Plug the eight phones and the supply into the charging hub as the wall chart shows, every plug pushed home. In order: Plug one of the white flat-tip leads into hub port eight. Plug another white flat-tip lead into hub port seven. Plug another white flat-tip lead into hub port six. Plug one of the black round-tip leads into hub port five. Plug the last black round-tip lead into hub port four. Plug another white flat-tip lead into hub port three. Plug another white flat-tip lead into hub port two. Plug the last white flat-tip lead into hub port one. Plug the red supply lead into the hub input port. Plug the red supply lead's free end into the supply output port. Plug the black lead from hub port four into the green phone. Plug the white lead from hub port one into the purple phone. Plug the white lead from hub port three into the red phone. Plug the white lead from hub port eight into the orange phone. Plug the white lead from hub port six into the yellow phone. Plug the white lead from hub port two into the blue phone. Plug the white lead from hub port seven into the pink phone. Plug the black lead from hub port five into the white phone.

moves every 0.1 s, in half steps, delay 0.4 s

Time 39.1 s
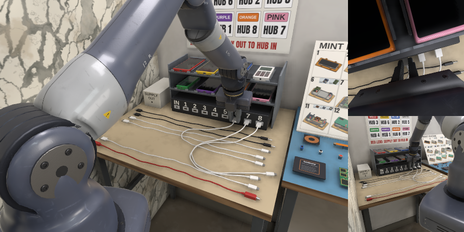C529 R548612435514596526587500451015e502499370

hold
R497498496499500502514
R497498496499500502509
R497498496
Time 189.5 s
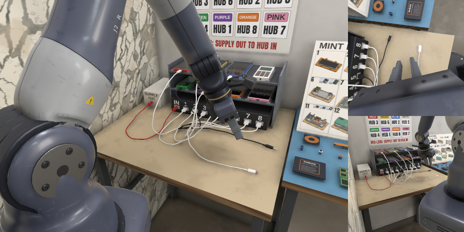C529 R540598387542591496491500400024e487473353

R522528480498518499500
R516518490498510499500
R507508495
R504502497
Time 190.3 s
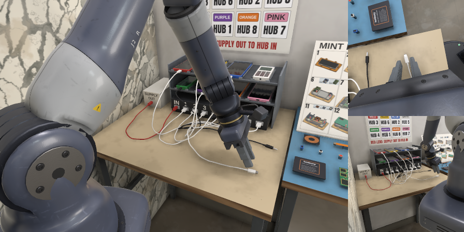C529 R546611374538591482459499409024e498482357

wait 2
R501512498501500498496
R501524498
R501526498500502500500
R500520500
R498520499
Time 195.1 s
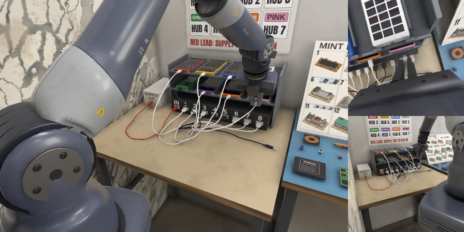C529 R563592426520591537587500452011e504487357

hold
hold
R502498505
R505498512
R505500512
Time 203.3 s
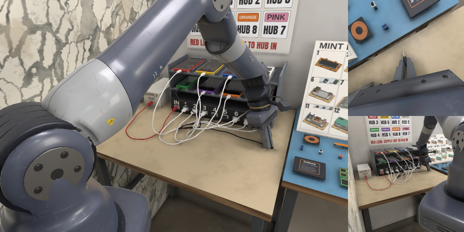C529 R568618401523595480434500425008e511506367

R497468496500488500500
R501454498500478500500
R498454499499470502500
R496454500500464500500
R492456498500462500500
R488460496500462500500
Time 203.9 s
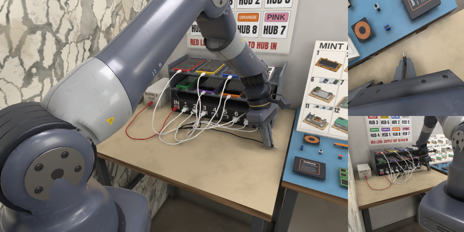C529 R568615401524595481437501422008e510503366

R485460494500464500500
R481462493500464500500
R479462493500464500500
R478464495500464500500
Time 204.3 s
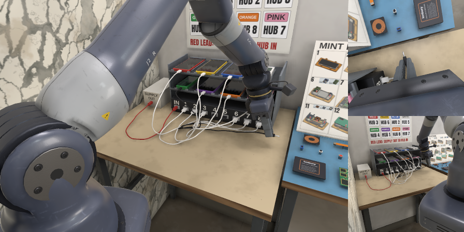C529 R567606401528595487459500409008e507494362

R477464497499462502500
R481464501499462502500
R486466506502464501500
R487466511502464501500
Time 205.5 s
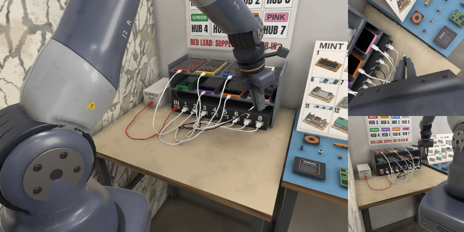C529 R557582405528595513544500410008e494475350

R503476533500462500500
R507482535500464500500
R511490535500466500500
R513496532502472501500
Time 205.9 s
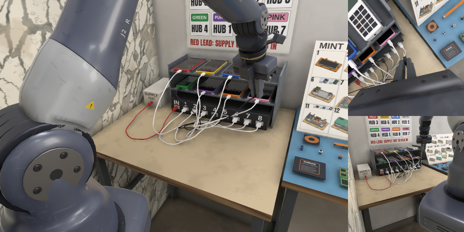C529 R558576413523595521567500426008e495475350

R513500527502482501500
R509500518500492500500
R505500512
R503498506
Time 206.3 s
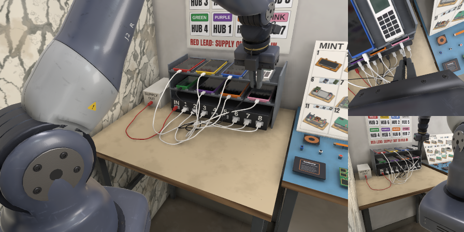C529 R559573420517595525583500444008e497478352

hold
R502498501
hold
hold
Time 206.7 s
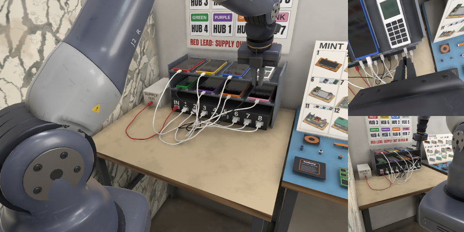C529 R561573424515595527587500451008e499481354

R498498499
hold
hold
hold
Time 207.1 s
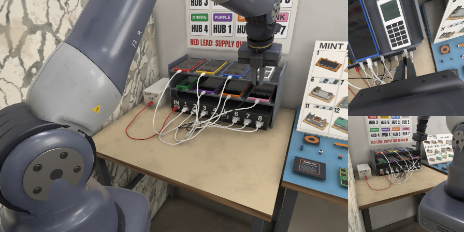C529 R562573425515595527587500451008e500482355

hold
R501498503
R505498507
R504498509500498500500
R503498508
R504498509
R506500510
R507498513
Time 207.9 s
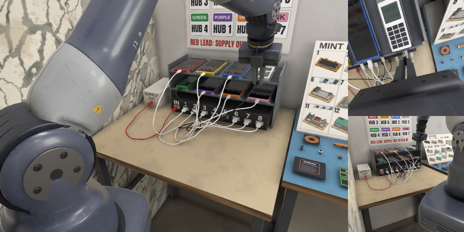C529 R562573426515595527587500451008e500482355

R509500514
R508500515
R508500515
R506500514
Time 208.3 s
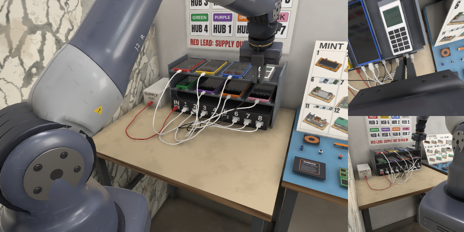C529 R564573429514595527588500452008e501485357

R504500509
hold
hold
R500500500
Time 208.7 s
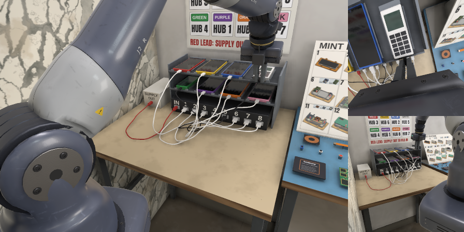C529 R565573430514596526588500452008e502486358

R496500495
R495500493
R497498494500500500500
R497498496
hold
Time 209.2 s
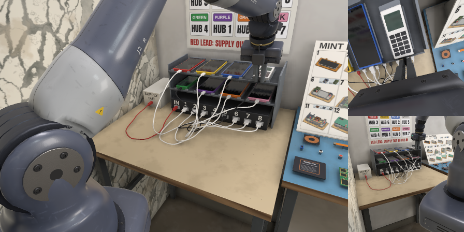C529 R565573430515595527588500452008e502486358

R497498496500500500514
R497498496500500500509
hold
hold
R497498496
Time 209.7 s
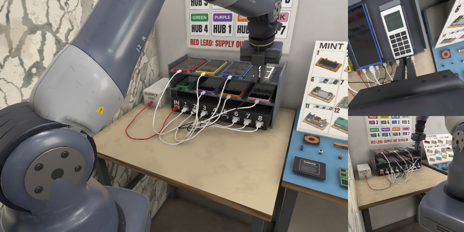C529 R564573430515595527588500452008e502485358

R490492481
R480484465
R466478444
R456480429500500500540
R440480433500500500540
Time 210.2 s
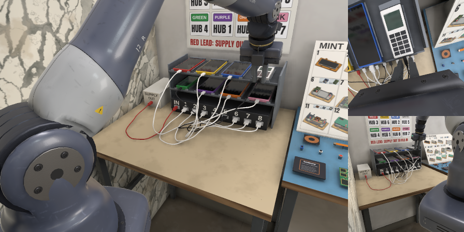C529 R564573429515595527588500452017e501485357

R425480441500500500540
R419482456499500502533
R418484466
R433488476
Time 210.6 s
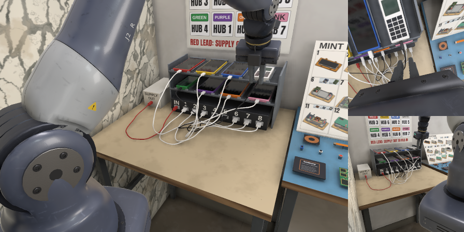C529 R556569416515595527588500452022e493472347

R451490481
R474494489
R490498497
R496500500
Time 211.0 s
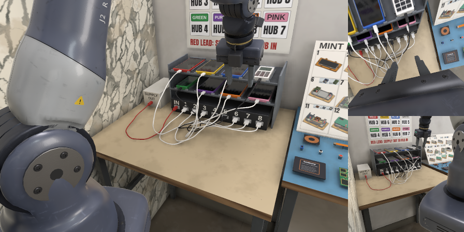C529 R539566408515595527587500452058e481464339

hold
hold
hold
hold
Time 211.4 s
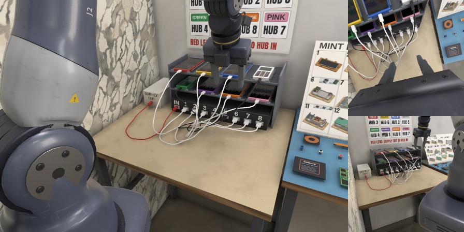C529 R534565406515595527587500452059e479463337

R499500497
hold
hold
R500498500
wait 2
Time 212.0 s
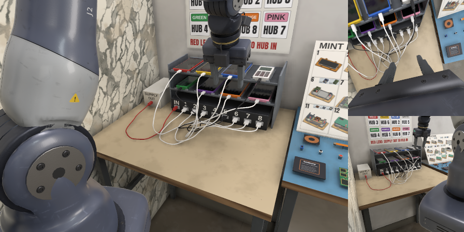C529 R534565405514595527587501452059e479463337

hold
hold
hold
hold
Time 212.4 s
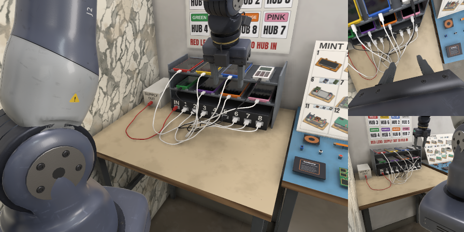C529 R534565406514595527587501452059e479463337

hold
hold
hold
hold
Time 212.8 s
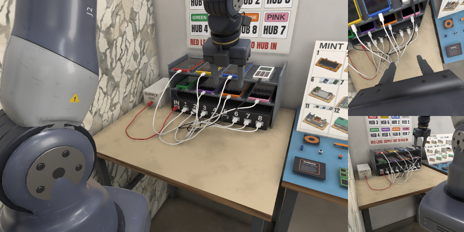C529 R534565406514595527587501452059e479463337

done
